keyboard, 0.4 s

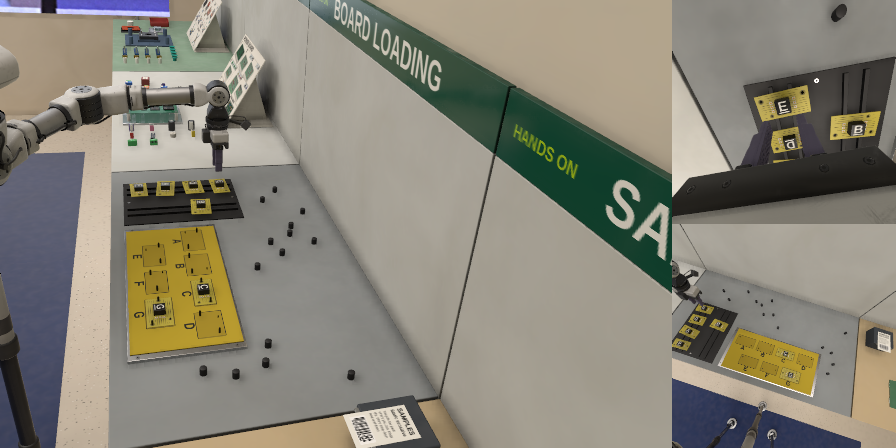R -296 794 1760, -1 100 0, 34 0 -94, 35. Base. Camera 1729, 4 48 88, 100 -9 0

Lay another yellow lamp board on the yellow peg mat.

> d6 f43 w2
